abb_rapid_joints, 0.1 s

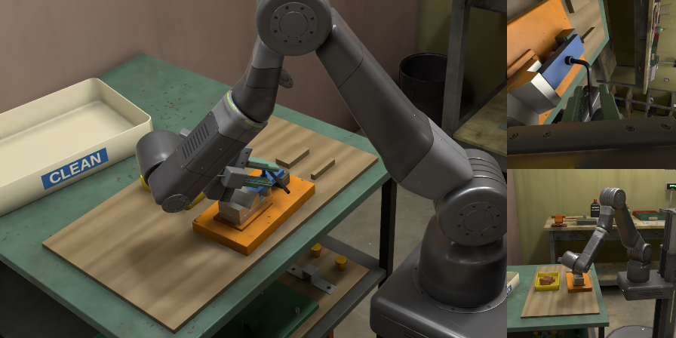R joints -37 45 92 -25 99 71, 416 77 113, -36 -79 -50, -20 -45 87, 22. Torso joints 405. Base. Camera -311 938 939, 54 -61 -58, -78 -62 -7
MoveAbsJ [-37.0,45.2,91.8,-25.1,98.8,70.6], vmax, fine, tool0;
g_MoveTo 22.0;
Set_torso [404.7];
Set_base [0.0,0.0,0.0];

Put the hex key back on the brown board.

MoveAbsJ [-36.4,45.2,92.5,-24.9,97.9,71.2], vmax, fine, tool0;
